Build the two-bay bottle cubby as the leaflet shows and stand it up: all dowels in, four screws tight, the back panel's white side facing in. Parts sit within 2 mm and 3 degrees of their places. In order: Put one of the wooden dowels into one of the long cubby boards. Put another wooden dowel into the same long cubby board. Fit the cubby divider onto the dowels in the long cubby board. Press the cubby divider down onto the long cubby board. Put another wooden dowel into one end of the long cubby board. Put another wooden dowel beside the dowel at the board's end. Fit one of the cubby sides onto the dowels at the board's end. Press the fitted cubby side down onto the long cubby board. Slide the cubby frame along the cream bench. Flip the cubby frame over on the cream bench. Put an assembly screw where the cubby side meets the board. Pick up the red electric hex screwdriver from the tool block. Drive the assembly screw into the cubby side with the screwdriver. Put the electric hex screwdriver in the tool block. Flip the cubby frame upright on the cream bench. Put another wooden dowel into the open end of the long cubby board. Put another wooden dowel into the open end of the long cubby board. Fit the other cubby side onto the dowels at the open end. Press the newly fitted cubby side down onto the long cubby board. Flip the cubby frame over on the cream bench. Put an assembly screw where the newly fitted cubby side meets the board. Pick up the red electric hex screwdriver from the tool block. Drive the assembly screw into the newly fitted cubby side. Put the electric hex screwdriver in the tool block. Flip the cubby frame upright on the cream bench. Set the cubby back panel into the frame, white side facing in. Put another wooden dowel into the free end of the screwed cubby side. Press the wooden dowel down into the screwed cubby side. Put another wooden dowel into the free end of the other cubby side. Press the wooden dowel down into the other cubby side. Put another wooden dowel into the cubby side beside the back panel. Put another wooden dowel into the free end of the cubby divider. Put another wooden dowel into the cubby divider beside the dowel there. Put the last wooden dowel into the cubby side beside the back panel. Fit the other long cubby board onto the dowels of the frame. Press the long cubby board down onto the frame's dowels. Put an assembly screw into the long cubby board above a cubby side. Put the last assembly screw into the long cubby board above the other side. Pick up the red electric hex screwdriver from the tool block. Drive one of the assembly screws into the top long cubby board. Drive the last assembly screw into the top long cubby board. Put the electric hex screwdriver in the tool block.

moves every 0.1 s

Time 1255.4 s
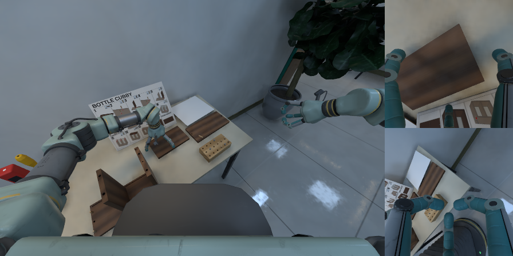C549 R607601360466576556547565441019t500482633i515509632m484509632e643558258 L453659366500600500421500438142t500589643i577456643m423456643e407581315 E500549

Lt500507495i506497495m494496495
L499499498
Li505497496
hold
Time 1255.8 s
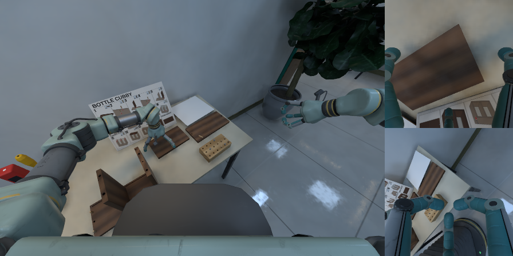C549 R607601360466576556547565441019t500482633i515509632m484509632e643558258 L453659366500600500421500438142t500595638i582453639m418452638e407581315 E500549

hold
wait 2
L499506499
L498513500
L499520500
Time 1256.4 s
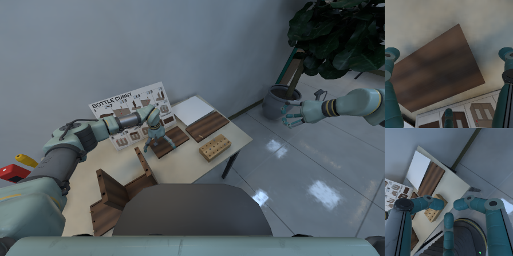C549 R607601360466576556547565441019t500482633i515509632m484509632e643558258 L452662366500600500421500438142t500596638i582453639m417452638e407582315 E500549

L499521500
L499521499
L499518499
L499513498
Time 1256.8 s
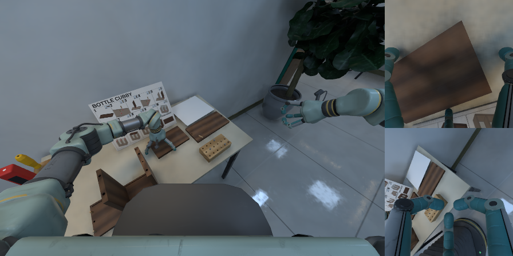C549 R607601360466576556547565441019t500482633i515509632m484509632e643558258 L452669366500600499421500438142t500596638i582453639m417452638e409586314 E500549

Lt500496503i497502503m503502503
L500500500t500493504i492504505m508505505
L501497500t500496503i498501502m503502502
L502496501t500495503i495503503m505503503
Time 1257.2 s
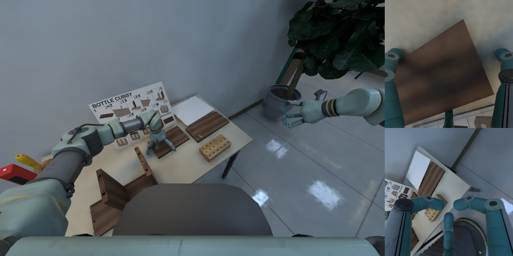C549 R607601360466576556547565441019t500482633i515509632m484509632e643558258 L453669366500600500421500438142t500591641i579455641m421455641e410587314 E500549

L502497501i500500499
L502497502t500496502m499499499
L502498501t500493504i501499499
L502498501t500495502i495502503m505502503
